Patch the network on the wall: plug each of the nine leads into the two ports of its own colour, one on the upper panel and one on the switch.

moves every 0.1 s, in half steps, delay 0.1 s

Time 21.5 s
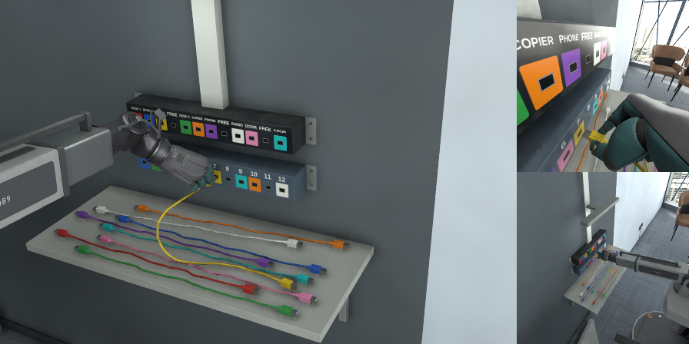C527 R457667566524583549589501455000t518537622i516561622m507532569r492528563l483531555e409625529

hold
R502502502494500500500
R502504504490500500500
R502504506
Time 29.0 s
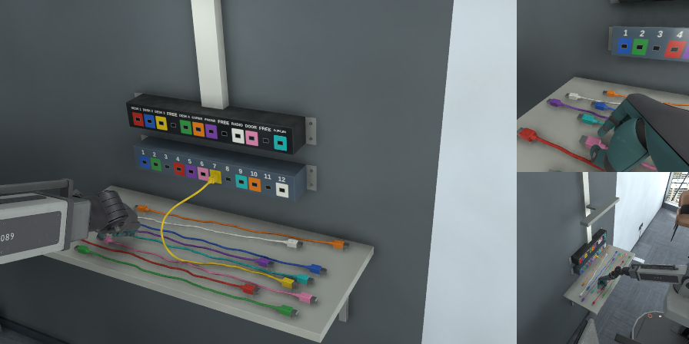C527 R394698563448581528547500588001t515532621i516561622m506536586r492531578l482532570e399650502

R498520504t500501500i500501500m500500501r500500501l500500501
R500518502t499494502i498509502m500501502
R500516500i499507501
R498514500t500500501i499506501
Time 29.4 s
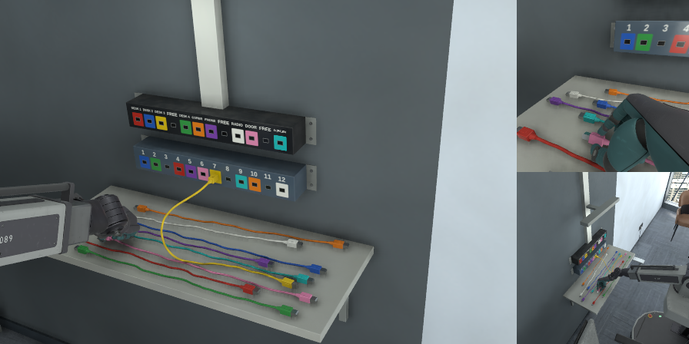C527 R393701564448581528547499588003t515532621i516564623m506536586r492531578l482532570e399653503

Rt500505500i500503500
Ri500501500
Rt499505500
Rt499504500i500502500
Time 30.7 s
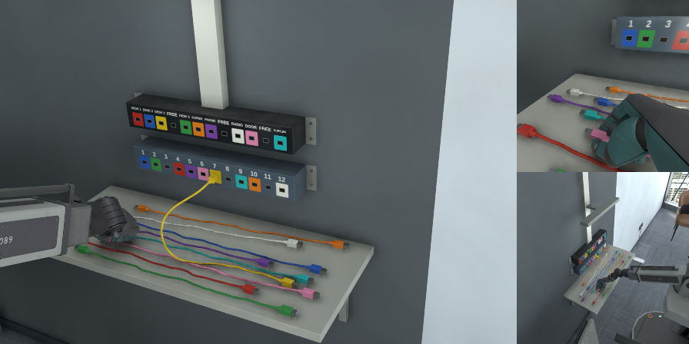C527 R393702564448581528547500588000t517541622i515572623m506537587r492531578l482532570e398654503

Rm500498496r500499496l501500497
Rt499506497i501493499m500498496
Rt500513494i501486497m500498496r500499496l501499496
Rt500510496i501490498m500498496r500499496l502500496
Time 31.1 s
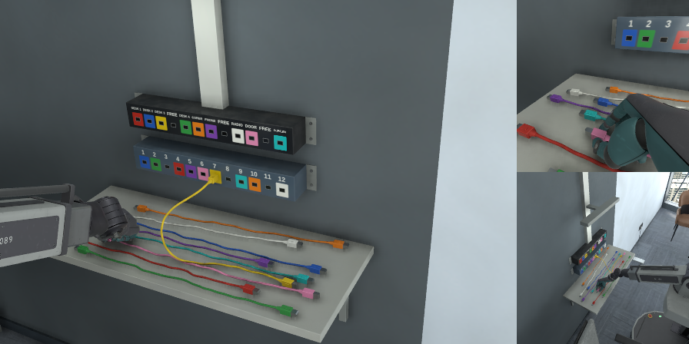C527 R393702564448581528547500588000t517542621i516570623m506536585r492530575l482532568e399654503

Rt499507497i500495499m500498496r500499496l502500496
Rm500498496r500499496l502500496
Rt500507497m501498496r500499496l501499496
Rm501499496r500499496l500499496
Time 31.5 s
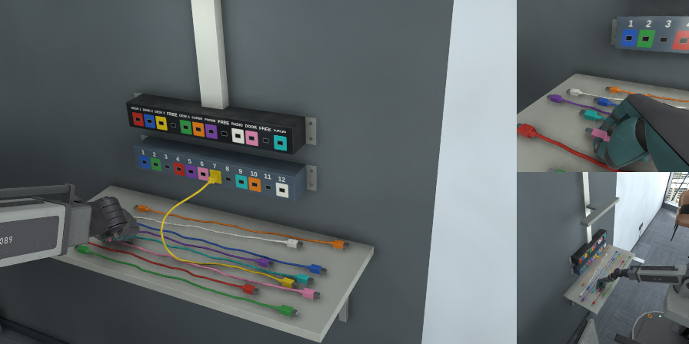C527 R393702564448581528547500588000t516543620i516568622m506535582r492529571l483531563e399654503

Rm500499496r500499496l500500497
R502498500500502502500t500509497i501493499m500499496r500500496
R506480502498508502500t501512495i502488498m500499496l500501498
R512462506498514500500t501513495i502487498m500499496r500500497
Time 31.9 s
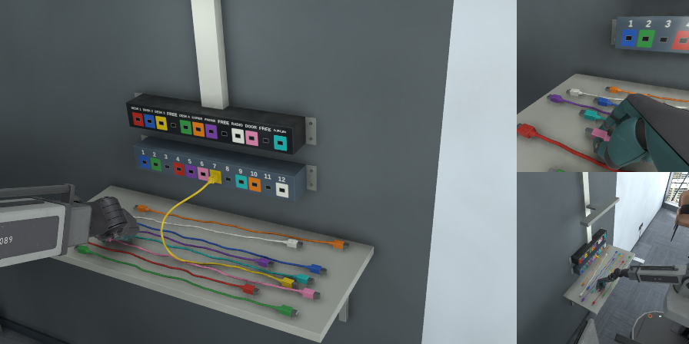C527 R393702564448581528548500588000t516543620i515568622m506535580r492528567l483531558e398654503

R520446509498524500500m500499496r500500497
R526442511498534500500i501487497m500499496
R530442513496538500500i501486497m500499496
R532448513496540500500t501516492i502482495m501499496
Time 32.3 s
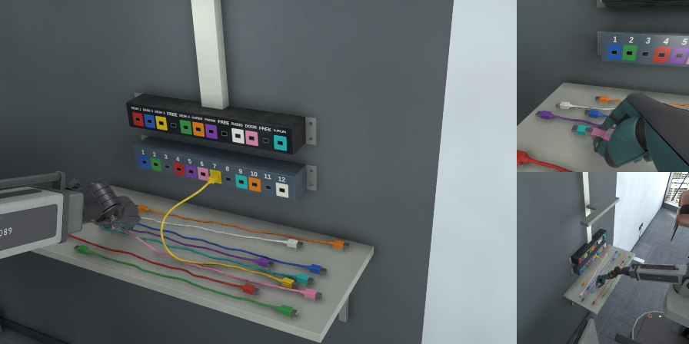C527 R397692565453581535561502579000t517544621i516568623m506534576r492528565l483531557e396645503

R538454513498540500500t502520489i503478494m501499496
R542460511498540500500t503523487i504475492
R548464512498540500500t503526485i504472491m500499497
R552468512498540500500t504529482i505468488
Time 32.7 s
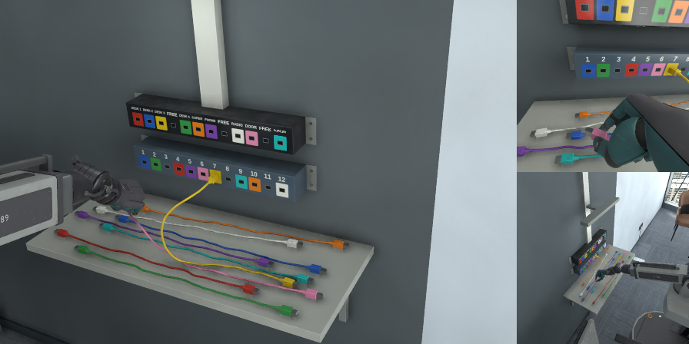C527 R404682568464582545581503559000t516545620i515567622m507534572r492528564l483531557e393637505

R554474510500540498500t504530481i506467487r499501498
R556478506500542498500
R556480504498542498500i505466487
R556484502498540498500
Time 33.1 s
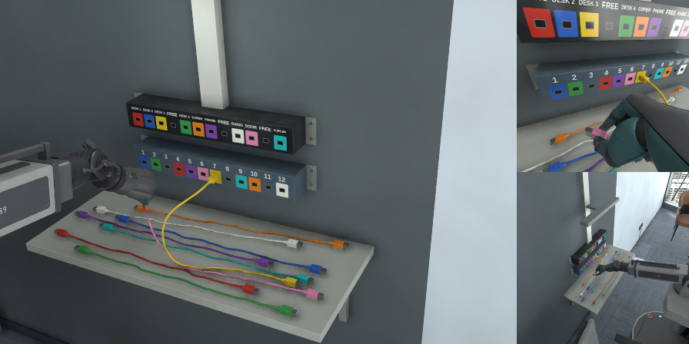C527 R415676570478582553594503534000t516545620i516567622m507533571r492529564l483531556e392632509

R554486500500540498500
R554486496500542498500
R552488494498542498500
R550488492498540498500
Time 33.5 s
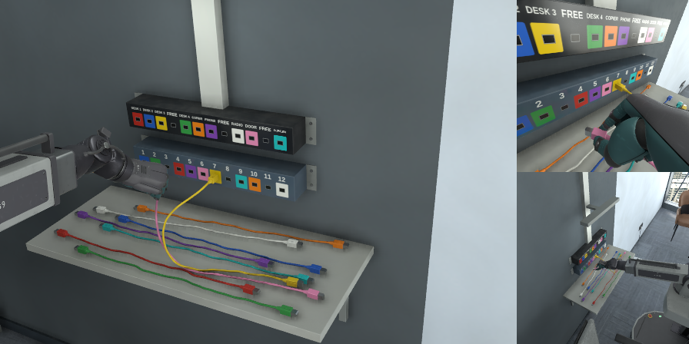C527 R427672570495582557600502506000t517545620i516567623m507533571r492529564l483532556e393629514

R548488490500540498500
R548488486500542498500
R548490488498540498500
R548490494498538498500
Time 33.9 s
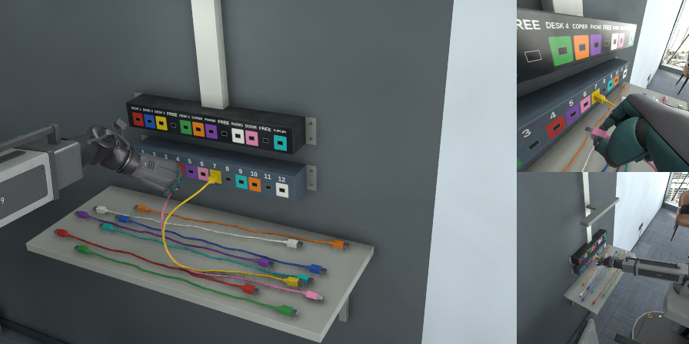C527 R437669568512582556597501477000t517545620i516567623m507533571r492529564l483532556e395627520

R542492505498530498500
R534494513500522498500
R522498511500512500500t503526484i504469489r500500499
Rt502519490i502478494m500499498r500500498l501500500
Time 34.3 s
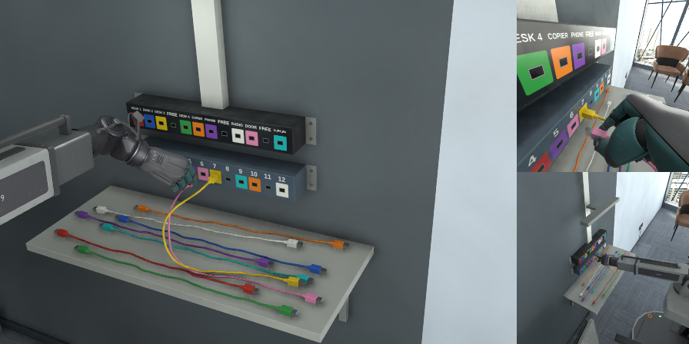C527 R446667568525582551590500456000t516545620i516567623m507533571r492529564l483532556e399626528

Rt501512495i501486497
hold
Rm500500499r500500499
Rt502513494
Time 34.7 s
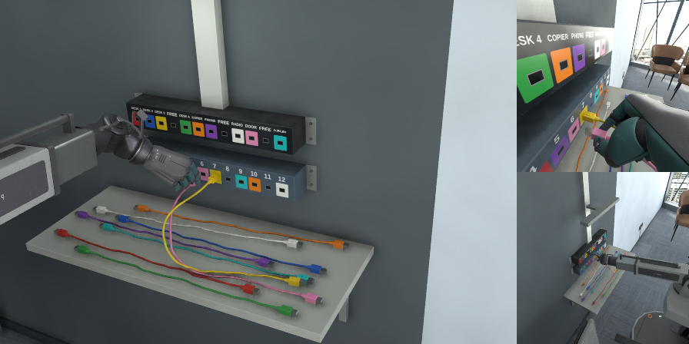C527 R447667568526582551589500454000t516544621i516568623m507533570r492529563l483532556e400626530

hold
R500502502
hold
hold
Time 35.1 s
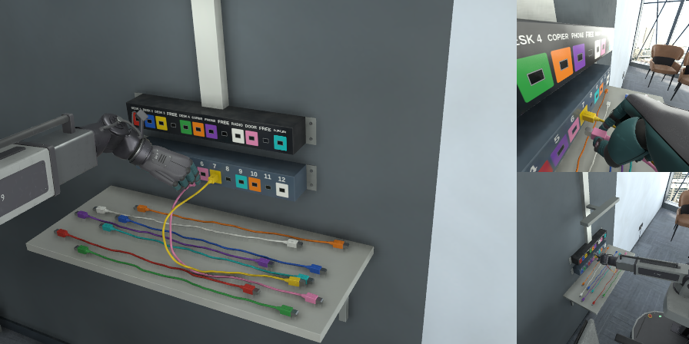C527 R447667568525582551589500455000t516544621i516568623m507533570r492529563l483532556e400626530

hold
R504502508496502494500
R505504516494504488500
R505506520494506486500
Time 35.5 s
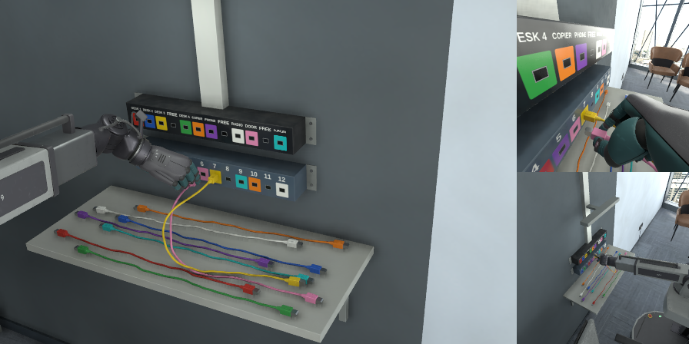C527 R447668569528582549589497454000t516544621i516568623m507533570r492529563l483532556e399626531

R503504516496504490500
R504502512498502494500
R508500510
R510500510
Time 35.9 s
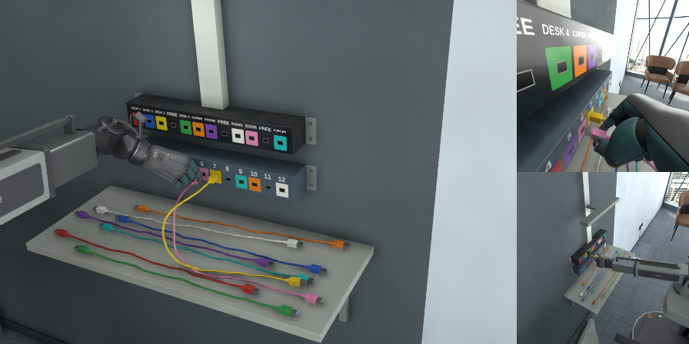C527 R448668572535581546587490452000t516544621i516568623m507533570r492529563l483532556e397629536

R508500512
hold
R504500504t503516492i502482496l501499501
Rt504519490i503478494
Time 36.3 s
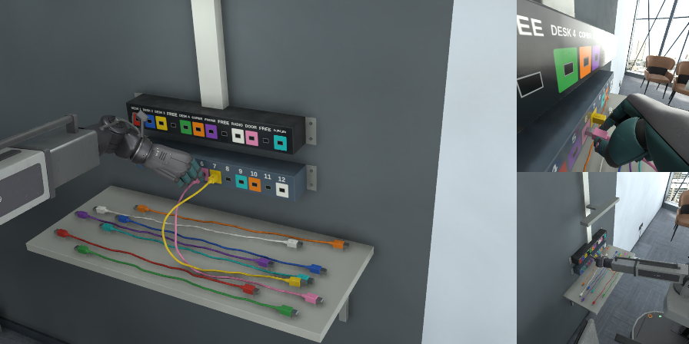C527 R449668574535581546587490451000t515545621i516568623m507533570r492529563l483532556e398629538

Rt505522487i504474492
Rt506527484i505469489
R500502496t506529481i506466487l500500501
R496502490500500500500t506529482
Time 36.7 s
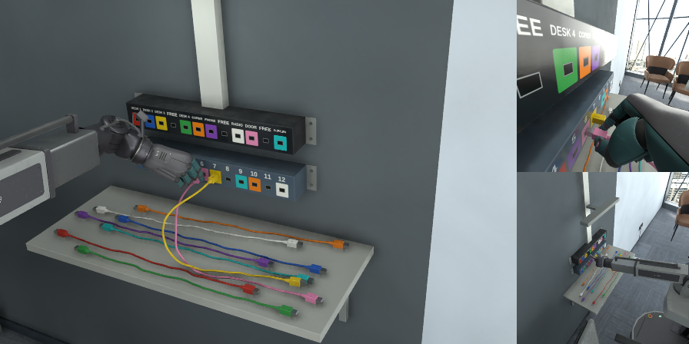C527 R449668573535581546587490451000t516545620i517568623m507533570r492529564l483531556e398630538

R494502488
R494500490t504522487i503474491
R498500492t503515493i502483496m500499499l501500499
Rt503512495i502487497l501500500
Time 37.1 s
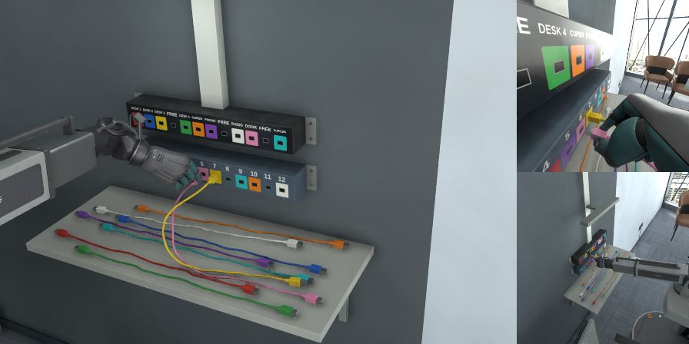C527 R448668571535581546587490451000t516545620i515567622m507533570r492529564l483531556e397630536

hold
hold
hold
R502500504494498502500
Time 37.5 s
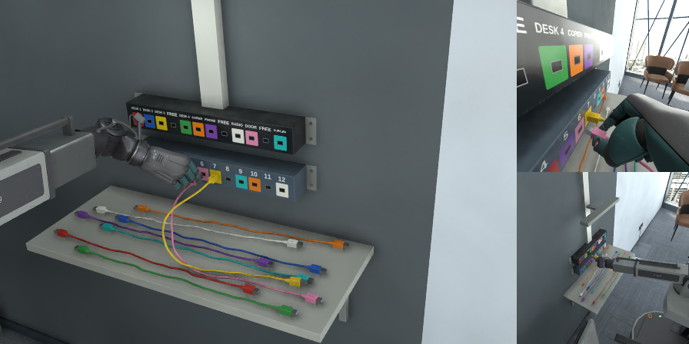C527 R448668571535581546587490451000t518544621i516568623m507532570r492529563l483531556e397630535

R504502506490496504500
R504502508490496504500
R504502506492496502500
R502500504494498502500t500513494i501487497
